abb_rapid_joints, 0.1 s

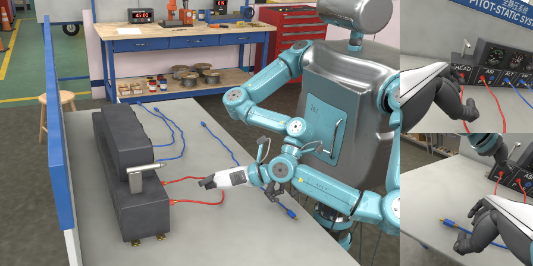R joints 67 5 -98 115 23 -88 121, 323 121 31, -11 39 -92, 99 0 -11, 24, tips 16 20 106, 16 74 107, 6 43 74. L joints 42 38 -49 109 32 -42 89, 543 60 116, 15 -81 -57, -98 -18 0, 24, tips 17 -20 106, 16 -74 107, 6 -43 75. Torso joints 327. Base. Camera 905 888 710, -33 -84 -44, -93 35 2
T_ROB_R: MoveAbsJ [66.8,4.5,-98.4,115.4,22.6,-87.6,120.6], vmax, fine, tool0;
T_ROB_R: g_MoveTo 24.1;
T_ROB_R: Set_thumb [16.5,19.8,106.3];
T_ROB_R: Set_index [16.3,74.4,107.5];
T_ROB_R: Set_middle [6.2,43.4,74.2];
T_ROB_L: MoveAbsJ [42.2,38.2,-49.4,109.3,32.4,-41.9,88.8], vmax, fine, tool0;
T_ROB_L: g_MoveTo 23.8;
T_ROB_L: Set_thumb [16.6,-19.9,106.4];
T_ROB_L: Set_index [16.4,-74.2,107.5];
T_ROB_L: Set_middle [6.4,-43.3,74.5];
Set_torso [327.2];
Set_base [0.0,0.0,0.0];

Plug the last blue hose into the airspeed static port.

T_ROB_R: MoveAbsJ [66.2,4.5,-99.0,114.6,21.6,-86.2,120.2], vmax, fine, tool0;
T_ROB_R: g_MoveTo 24.5;
T_ROB_R: Set_thumb [16.1,19.4,107.0];
T_ROB_R: Set_index [16.2,74.3,107.4];
T_ROB_R: Set_middle [6.2,43.5,73.9];
T_ROB_L: g_MoveTo 23.9;
T_ROB_L: Set_thumb [15.8,-19.4,106.1];
T_ROB_L: Set_index [16.0,-74.8,106.9];
T_ROB_L: Set_middle [6.3,-43.2,74.4];
Set_base [0.1,0.0,0.0];
